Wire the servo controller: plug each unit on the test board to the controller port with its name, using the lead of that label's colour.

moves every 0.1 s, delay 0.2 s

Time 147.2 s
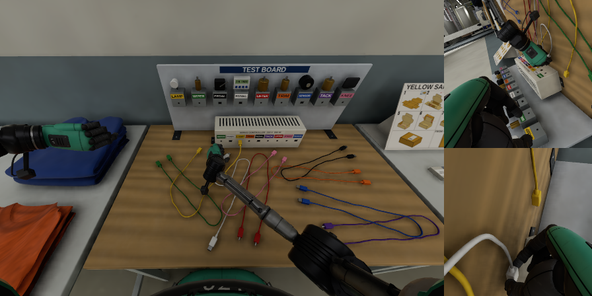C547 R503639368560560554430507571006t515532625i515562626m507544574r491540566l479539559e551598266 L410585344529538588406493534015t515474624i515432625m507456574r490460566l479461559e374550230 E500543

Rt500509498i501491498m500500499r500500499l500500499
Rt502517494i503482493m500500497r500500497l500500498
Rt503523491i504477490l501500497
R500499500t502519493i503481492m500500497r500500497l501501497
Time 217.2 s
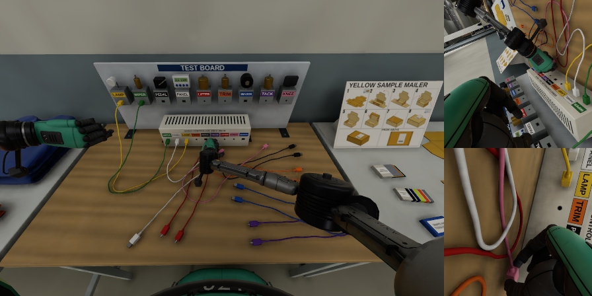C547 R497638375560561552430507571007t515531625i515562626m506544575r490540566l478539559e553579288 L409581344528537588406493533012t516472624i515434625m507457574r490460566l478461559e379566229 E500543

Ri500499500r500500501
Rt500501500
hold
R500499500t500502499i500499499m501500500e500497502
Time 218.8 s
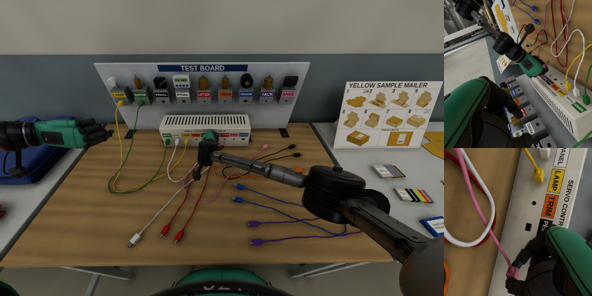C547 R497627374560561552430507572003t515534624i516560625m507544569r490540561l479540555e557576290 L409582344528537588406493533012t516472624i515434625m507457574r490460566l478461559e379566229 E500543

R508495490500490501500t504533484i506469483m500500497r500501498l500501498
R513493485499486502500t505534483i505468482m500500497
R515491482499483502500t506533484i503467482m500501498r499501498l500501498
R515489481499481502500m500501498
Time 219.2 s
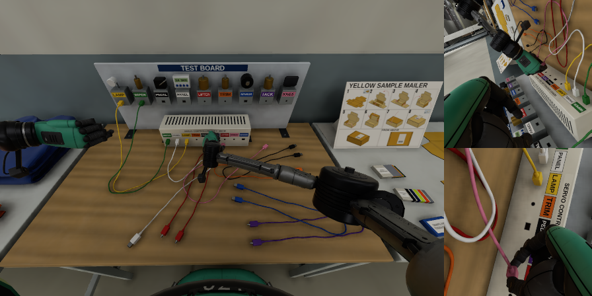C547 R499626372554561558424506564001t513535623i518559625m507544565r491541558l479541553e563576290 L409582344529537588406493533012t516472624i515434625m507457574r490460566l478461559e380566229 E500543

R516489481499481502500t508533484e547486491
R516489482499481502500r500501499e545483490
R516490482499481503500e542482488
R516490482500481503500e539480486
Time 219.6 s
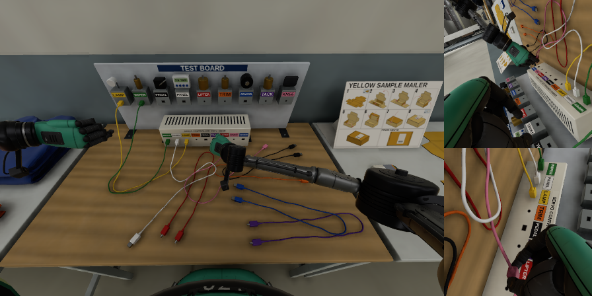C547 R505621364535563570409505541002t514535624i517559625m507545563r490542557l478542551e583573286 L409581344529537588406493533012t516472624i515434625m507457574r490460566l478461559e379566229 E500543

R516491483500481503500
R515493489499481502500
R513497496499482502500
R509504513500488502500
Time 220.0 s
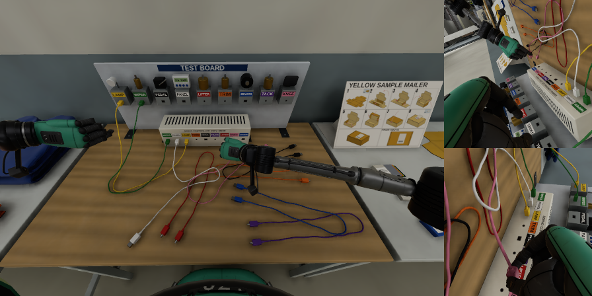C547 R511618357511564576401501514002t515535624i517559625m507545563r490542556l478542551e600565281 L409581344529537588406493533012t516472624i515434625m507457574r490460566l478461559e379566229 E500543

R506513531
R503517538
R501517536
R501515528
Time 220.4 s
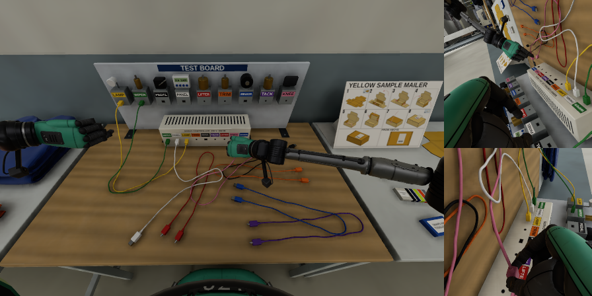C547 R514620362499564577400499500002t515535624i517559625m507545563r490542556l478542551e602558282 L409581344528537588406493533012t516472624i515434625m507457574r490460566l478461559e379566229 E500543

R500513520
R500508511
Rt508534483i506468483r500501500
hold
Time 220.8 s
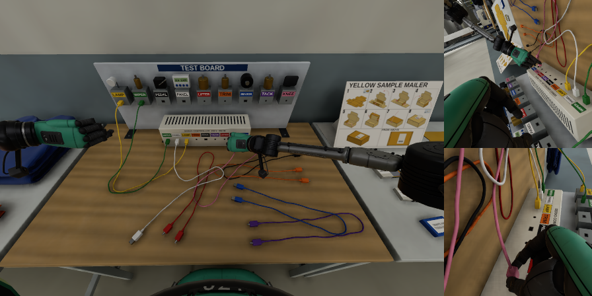C547 R514627376499564577400499500002t515535624i517559625m507545563r490542556l478542551e594557289 L409581344528538588406493533012t516472624i515434625m507457574r490460566l478461559e379566229 E500543

hold
hold
hold
Rt502533483
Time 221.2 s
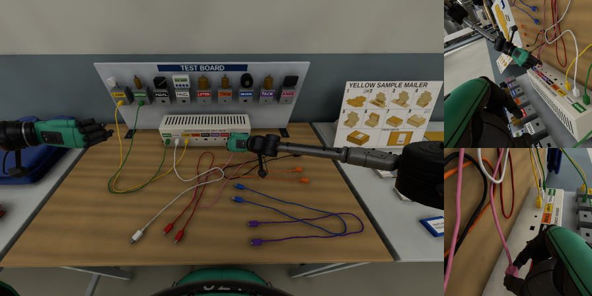C547 R514627376499564577400499500002t519535624i516559625m507545563r490543556l478542551e593557289 L409581344528538588406493533012t516472624i515434625m507457574r490460566l478461559e379566229 E500543

hold
R500500500500499499500
R500500501500497497500t500533484
R499499502500495495500
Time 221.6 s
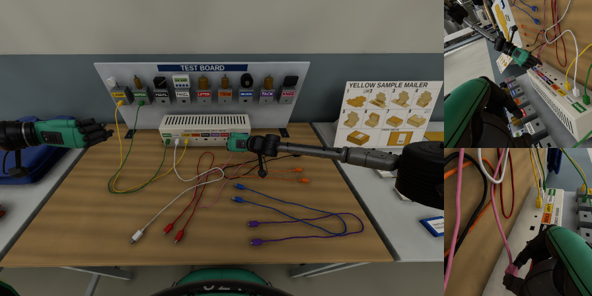C547 R514627376499564577400499500002t520535624i516559625m507545563r490543556l478542551e593557289 L409581344528537588406493533012t516472624i515434625m507457574r490460566l478461559e379566229 E500543

R499499502500493493500
R500499502500492492500
R501498502500492492500
R501498502500493493500
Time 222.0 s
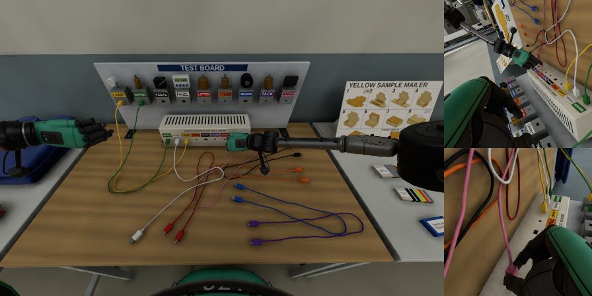C547 R514627377498564577401508491002t519535624i516559625m507545563r490543556l478542551e590550293 L409581344528537588406493533012t516472624i515434625m507457574r490460566l478461559e379566229 E500543

R501499501500495495500
R500500501500497497500t499532484i507467482
hold
hold
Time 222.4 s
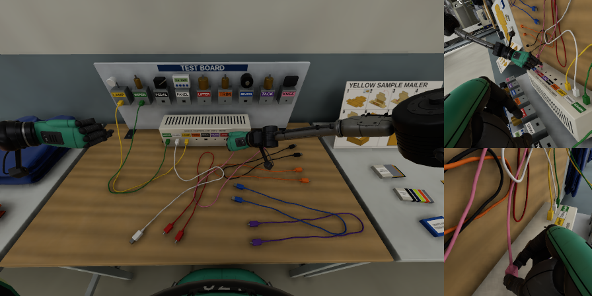C547 R514627377497564577403517482002t519535624i516559625m507545563r490543556l478542551e584539298 L409581344528537588406493533012t516472624i515434625m507457574r490460566l478461559e379566229 E500543

hold
hold
R500499499499502503500
R501499499499503506500
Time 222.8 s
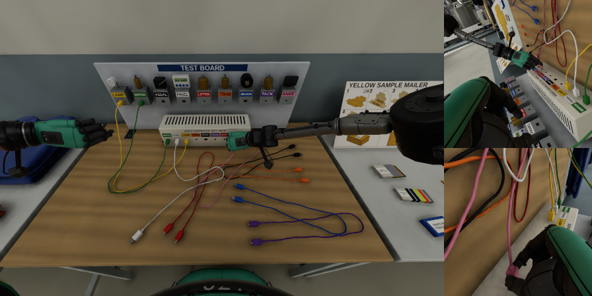C547 R514627378497564577403517482002t517535624i516560625m507545563r490543556l478542551e582538298 L409581344528538588406493533012t516472624i515434625m507457574r490460566l478461559e379566229 E500543

R502500500499504507500
R501499501499504507500
R501499502
R500500504
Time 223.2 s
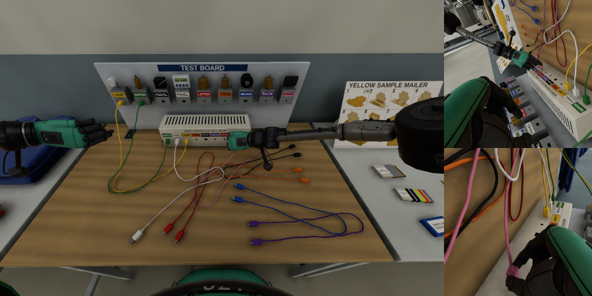C547 R514627377495565576401509486002t516535624i516560625m507545563r490543556l478542551e586542297 L409581344528537588406493533012t516472624i515434625m507457574r490460566l478461559e379566229 E500543

R500500505
R501500505500499499500
R501498505
R501497505500499498500
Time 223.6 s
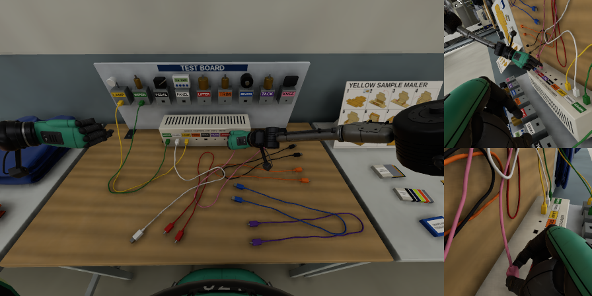C547 R514627379495565576401507487002t516535624i516559625m507545563r490543556l478542551e586543297 L409581344528537588406493533012t516472624i515434625m507457574r490460566l478461559e379566229 E500543

R501500505
R501502505
R501500504
R501496504501500499500
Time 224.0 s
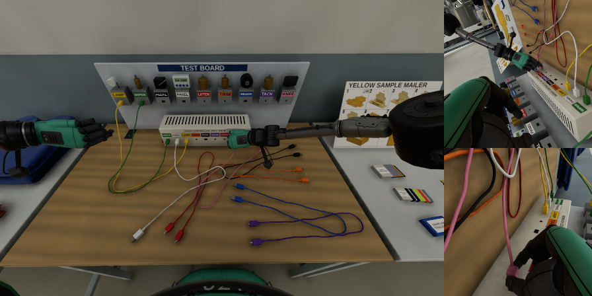C547 R514627380495566575401509486002t516535624i516559625m507545563r490543556l478542551e583540298 L409581344528537588406493533012t516472624i515434625m507457574r490460566l478461559e379566229 E500543

R501498505
hold
R501500504
hold
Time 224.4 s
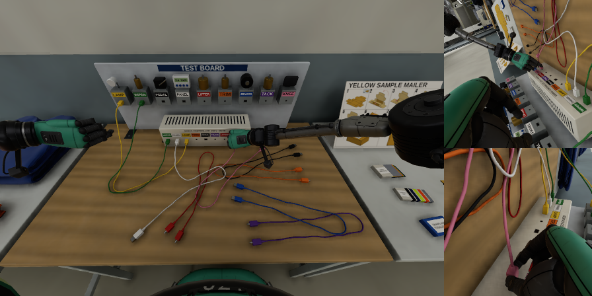C547 R514627380495565576402509485002t516535624i516559625m507545563r490543556l478542551e583540298 L409581344528537588406493533012t516472624i515434625m507457574r490460566l478461559e379566229 E500543

hold
R500503506500502503500
R500504507500504505500
R501500508
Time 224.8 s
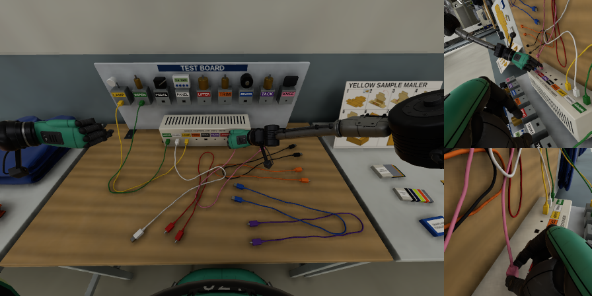C547 R514627380495565576401509486002t516535624i516559625m507545563r490543556l478542551e583540298 L409581344528537588406493533012t516472624i515434625m507457574r490460566l478461559e379566230 E500543

R502496509501500500500
R502499509
R502503509
R502502507
